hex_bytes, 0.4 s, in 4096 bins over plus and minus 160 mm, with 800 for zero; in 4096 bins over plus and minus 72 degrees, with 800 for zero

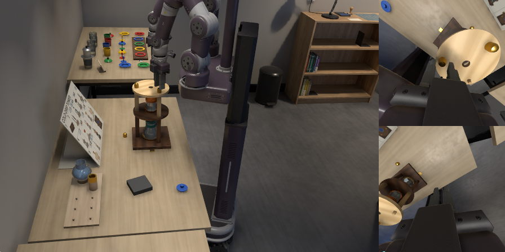R -153 742 1931, 0 100 0, 24 0 97, 13. L -101 751 1591, 1 100 0, -63 1 77, 31. Base. Camera 1103, 3 52 85, 100 -6 0

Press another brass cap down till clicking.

7FF8007FF800800800DD98038077E9800800800DD8800800800
